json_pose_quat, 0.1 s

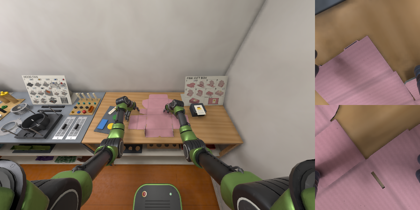R 722 -127 29, 20 -17 -97, -50 -86 5, 126, tips 0 -75 146, 12 74 147, -12 74 147. L 704 232 43, -2 6 -100, 79 -62 -6, 126, tips 0 74 146, 12 -74 147, -12 -74 147. Base. Head 0 48. Camera 111 1 838, 67 0 -74, 0 -100 0
{"right": {"position": [0.722, -0.127, 0.029], "rotation": [0.058, 0.958, -0.254, 0.117], "gripper": 0.126, "thumb": [0.000, -0.075, 0.146], "index": [0.012, 0.074, 0.147], "middle": [-0.012, 0.074, 0.147]}, "left": {"position": [0.704, 0.232, 0.043], "rotation": [0.033, -0.899, -0.437, -0.003], "gripper": 0.126, "thumb": [0.000, 0.074, 0.146], "index": [0.012, -0.074, 0.147], "middle": [-0.012, -0.074, 0.147]}, "base": [0.000, 0.000, 0.000], "head": [0.001, 0.837]}

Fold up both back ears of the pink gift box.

{"right": {"position": [0.720, -0.127, 0.021], "rotation": [0.075, 0.959, -0.250, 0.109]}, "left": {"position": [0.703, 0.214, 0.047], "rotation": [-0.007, -0.903, -0.430, -0.003], "thumb": [0.000, 0.079, 0.143]}, "head": [0.003, 0.838]}
